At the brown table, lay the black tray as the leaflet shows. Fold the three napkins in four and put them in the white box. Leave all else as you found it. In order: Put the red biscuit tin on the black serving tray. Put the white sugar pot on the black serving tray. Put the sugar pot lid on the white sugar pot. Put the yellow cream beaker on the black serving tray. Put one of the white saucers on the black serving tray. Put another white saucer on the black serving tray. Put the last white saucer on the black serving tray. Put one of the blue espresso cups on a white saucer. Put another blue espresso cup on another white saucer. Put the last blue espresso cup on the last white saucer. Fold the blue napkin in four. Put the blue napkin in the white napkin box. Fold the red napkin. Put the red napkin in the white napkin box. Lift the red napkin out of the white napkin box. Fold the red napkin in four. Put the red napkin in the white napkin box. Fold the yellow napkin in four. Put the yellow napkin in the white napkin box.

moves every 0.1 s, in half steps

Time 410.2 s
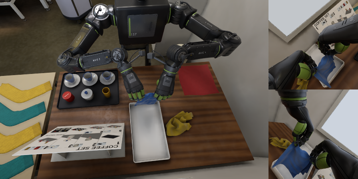C563 R508644313523593473538466414000t515543623i520557625m504557624r487553622l472555609e414628354 L529642315488599502521500598000t516458623i521443625m504445624r487449622l472447609e611606366

hold
hold
hold
hold
hold
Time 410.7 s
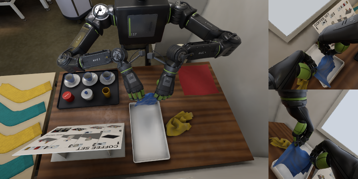C563 R508644313523593473538466414000t515543623i520557625m504557624r487553622l472555609e414628354 L529642315488599502521500598000t516458623i521443625m504445624r487449622l472447609e611606366

hold
hold
hold
hold
hold
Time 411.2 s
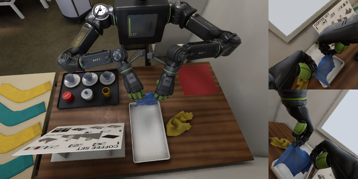C563 R508644313523593473538466414000t515543623i520557625m504557624r487553622l472555609e414628354 L529642315488599502521500598000t516458623i521443625m504445624r487449622l472447609e611606366

hold
hold
hold
hold
R500498500 L500498500498500501500
R501498497499498498500 L501498497496502501500
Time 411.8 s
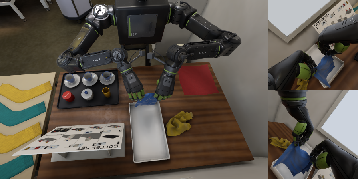C563 R508644313523593473538466414000t515543623i520557625m504557624r487553622l472555609e414628354 L529642315488599502521501598000t516458623i521443625m504445624r487449622l472447609e611606366

R502500493501496497500 L502500493495504504500
R501500487503496497500 L505500490491504506500
R502500482502494495500 L504500483488504507500
R502500478502492495500 L505500481487506510500
R502500473502490495500 L506500476483508511500
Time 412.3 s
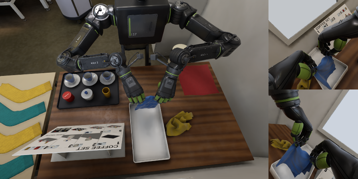C563 R509644308528593476542466416000t515543623i520557625m504557624r487553622l472555609e413629355 L530642310482598494525510596000t516458623i521443625m504445624r487449622l472447609e614609368

R503500471502490493500 L507502474481510512500
R503500469502490493500 L506502472483508511500
R502500467502492495500 L506504472483506511500
R503502464503494497500 L505504468480506510500
R505502464 L506504465480504508500
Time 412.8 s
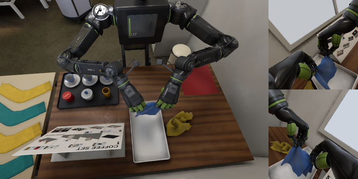C563 R510645299534592482547466418000t515543623i520557625m504557624r487553622l472555609e413629355 L531643301472594479530529591000t516458623i521443625m504445624r487449622l472447609e618616372

R504504460 L504504462481502507500
R505504457 L504506460481498505500
R504504455501502502500 L503506458481496505500
R504504455500504504500e527486481 L503508458480496504500
R503504454500504504500 L502508456478496504500
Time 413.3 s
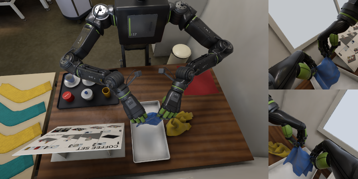C563 R511647286532593482547468418000t515543623i520557625m504557624r487553622l472555609e419627351 L532645288468587462527547584000t516457623i521443625m504445624r487449622l472447609e616623372

R503504454499504503500 L502506456480496504500e485528495
R504506455499506503500 L504506455482494503500e482524492
R504506455499506503500 L503508458482494503500
R504508455497504503500 L503512458484494502500
R505510457497504503500 L503512458487494501500
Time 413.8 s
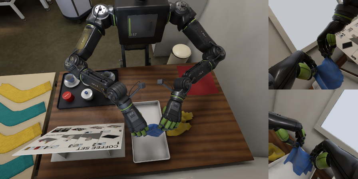C563 R512649273529594480544469416000t515543623i520557625m504557624r487553622l472555609e427626347 L533648275467578447522561576000t516457623i521443625m504445624r487449622l472447609e611631371

R504512460497506503500 L504514460489494500500
R504514460496506501500 L502516461492494501500
R504516460496506501500 L500518461496494500500
R502516463496506501500 L502516463497494499500
R503514464496506501500 L501514465497494499500
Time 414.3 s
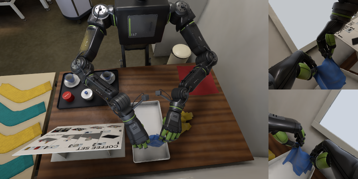C563 R513654261526594477541468415000t515543623i520557625m504557624r487553622l472555609e435627344 L534653263471575441518565573000t516457623i521443625m504445624r487449622l472447609e603637367

R503514469496506501500 L503514469497494499500
R501510476496504501500 L501510476497496499500
R502508482496504501500 L501508480497496499500
R501504487 L501504487
R502502493 L500500494498498501500
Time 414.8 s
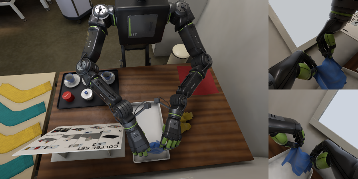C563 R514658254523594474538466414000t515543623i520557625m504557624r487553622l472555609e441627343 L534656256474574438516566573000t516457623i521443625m504445624r487449622l472447609e597639365

hold
hold
hold
L499498503
hold
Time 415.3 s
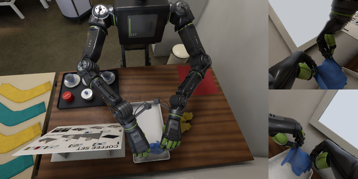C563 R514658253523593473538466414000t515543623i520557625m504557624r487553622l472555609e442627343 L534656255474574438515567573000t516457623i521443625m504445624r487449622l472447609e596639365

hold
hold
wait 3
R499500503 L500500500499500498500
R500502500 L500502500499498498500
R499506498498498501500 L499504498497496499500
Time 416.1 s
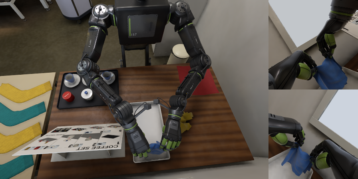C563 R514658253523593473538466414000t515543623i520557625m504557624r487553622l472555609e442627343 L535657255475574437515567573000t516457623i521443625m504445624r487449622l472447609e596640365

R500508496 L499508496497496497500
R500512494499498503500 L498514494497496497500
R500514494499496503500 L497514493497494497500
R500516494499496503500 L498516494496492495500
R498516494499496503500 L498514494496492495500
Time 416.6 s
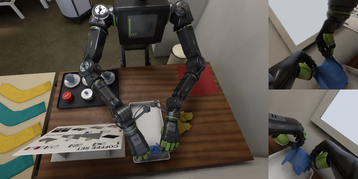C563 R513663250522594473541466416000t515543623i520557625m504557624r487553622l472555609e444628343 L534661253480573434514569571000t516457623i521443625m504445624r487449622l472447609e591645365

R499514498498496501500 L499514498497494497500
R500514504498496501500 L500516504497496497500
R500514511499496503500 L496516512499496496500e493512505
R498514516 L494514517499496496500
R497516520498498501500 L497514519
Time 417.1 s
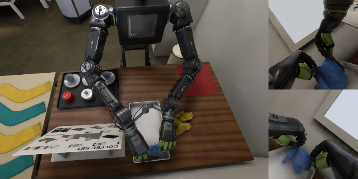C563 R513667251522594473545466417000t515543623i520557625m504557624r487553622l472555609e444630343 L534666254486572432513570571000t516457623i521443625m504445624r487449622l472447609e588649367

R496516523499496503500e481506507 L495516521499498498500
R497516525 L496516523501498497500
R497516525501498502500 L497516525503496497500
R497518525501498502500 L497516525
R500516526501496502500 L497516525501498497500
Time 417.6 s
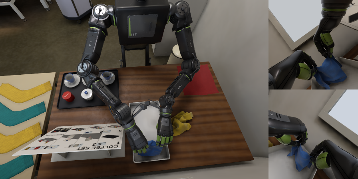C563 R512673257521594473548466419000t515543623i520557625m504557624r487553622l472555609e439633345 L533671260489573432513569572000t516457623i521443625m504445624r487449622l472447609e589654370

R498514522 L498514522503498497500
R497512520501498502500 L499512520
R500508515 L500508515502498499500
R499504509 L499504509
hold
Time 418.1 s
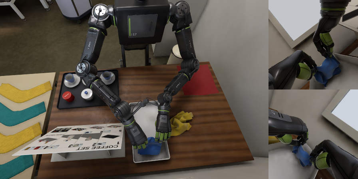C563 R512676262520594474550467420000t515543623i520557625m504557624r487553622l472555609e436636347 L532674264491574433513567573000t516457623i521443625m504445624r487449622l472447609e590656373

hold
hold
hold
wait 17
R501494504 L501494504
R500490504 L501488504502502499500
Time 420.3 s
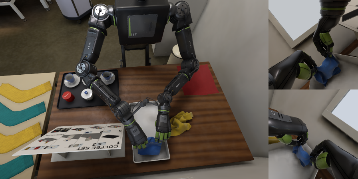C563 R512676262520594474550467420000t515543623i520557625m504557624r487553622l472555609e436636347 L533674264491574434513567573000t516457623i521443625m504445624r487449622l472447609e590656373

R500482504503500501500 L501482502
R500476504 L499476503503502501500
R501468504504500500500 L500468504505504502500
R500462504505502502500 L501462504507506502500e521462483
R502458506507502502500 L502456506507506502500
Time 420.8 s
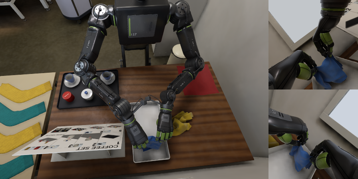C563 R512668262519596478549471418000t515543623i520557625m504557624r487553622l472555609e436632346 L532667265488577438515564576000t516457623i521443625m504445624r487449622l472447609e594651370

R501454508507500502500 L503454507509506501500
R501456513507500502500 L502454510510506503500
R498456516507502502500 L500456515510506503500
R498460522508500503500 L500460522511506500500
R499462530510500503500 L498462529511506500500
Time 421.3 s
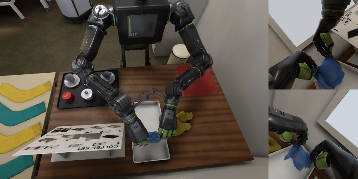C563 R512657266517597485549478416000t515543623i520557625m504557624r487553622l472555609e435626344 L533655269484582446518556580000t516457623i521443625m504445624r487449622l472447609e600641367

R498466537510500505500 L499464535511506500500
R495468543510498505500e487476499 L497468542513506499500
R495472547510498505500e485476500 L497470546513506499500
R496474549510498505500 L496474549513506499500e522470502
R496478551510498505500 L495478552513506499500
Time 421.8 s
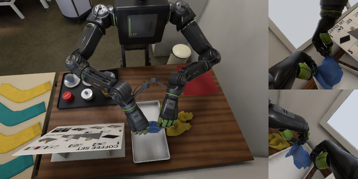C563 R511650279513599494551488415000t515543623i520557625m504557624r487553622l472555609e430620344 L532648281481588456523547585000t516457623i521443625m504445624r487449622l472447609e606633368

R498482555510500505500 L495482553512504497500
R495488558509500505500 L495486558512504497500
R494490561509498505500 L494490561512504497500
R495494562510498505500 L492494561512502497500
R495498564509500505500 L495496562510502498500
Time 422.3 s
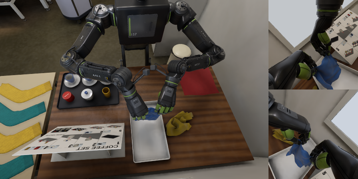C563 R509647295509600503551498414000t515543623i520557625m504557624r487553622l472555609e425619346 L530646298482593467527537589000t516457623i521443625m504445624r487449622l472447609e611630370

R493502565509500507500 L495498564510502498500e514490507
R493502565509500507500 L493500565512502497500
R496500566509500505500 L493498565512502497500
R494500567509500505500e491494504 L493498565509502496500
R493500563510500505500e491494504 L493500565509502496500
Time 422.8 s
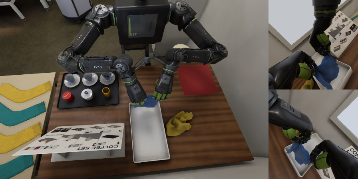C563 R507648313504599510551507414000t515543623i520557625m504557624r487553622l472555609e422618347 L528646316484596476529528591000t516457623i521443625m504445624r487449622l472447609e614629372

R494502561510500505500e493494503 L493502563510502498500
R497508557509498505500 L494506556510502498500
R495514553506498504500 L495514552509502496500
R496520545506500504500 L494520545507500497500
R496524538506500504500 L495524541506500498500t501486494
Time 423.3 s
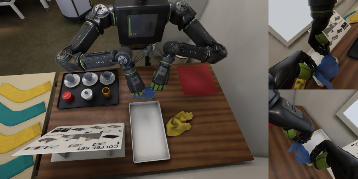C563 R506652327500599517551515415000t515543623i520557625m504557624r487553622l472555609e419618349 L527650330486598483530520593000t516457623i521443625m504445624r487449622l472447609e614630373

R497530536505500502500 L496530534506502498500
R497534531503500503500 L497534529506500498500
R499534524503500501500 L498532527
R498530522503500501500 L498530522502500499500
R499524520503500501500 L497524519
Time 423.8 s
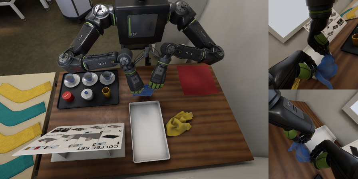C563 R505661335498598520550518416000t515543623i520557625m504557624r487553622l472555609e418623350 L526660337487598487531517594000t516457623i521443625m504445624r487449622l472447609e614635375

R500518515 L498518516502500499500e503504503
R499512509 L498512512
R498508507501500502500 L498506507502500499500
L500502504
hold
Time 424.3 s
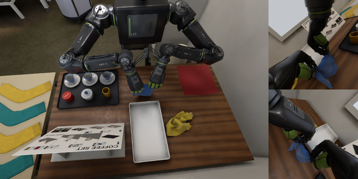C563 R505664337497598521550519416000t515543623i520557625m504557624r487553622l472555609e418625350 L526662339487598488531515594000t516457623i521443625m504445624r487449622l472447609e614636375

hold
hold
hold
hold
hold
hold
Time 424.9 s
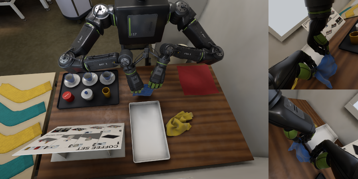C563 R505664337497598521550519416000t515543623i520557625m504557624r487553622l472555609e418625350 L526662339487598488531515594000t516457623i521443625m504445624r487449622l472447609e614636375

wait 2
R499500498 L500500500
R500500496 L500500496
R500502489 L500502489
R502504482 L502504482
R503506475 L501506476
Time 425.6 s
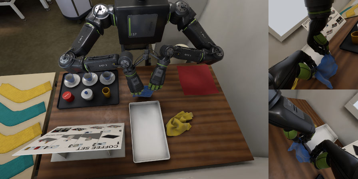C563 R505665334497598521550519416000t515543623i520557625m504557624r487553622l472555609e419625350 L526663336487598488531515594000t516457623i521443625m504445624r487449622l472447609e614636376

R503506471 L503506471
R503506469 L503508469
R502508467499500498500 L502508467
R502508467 L502508467
R504506466e509496494 L504508466
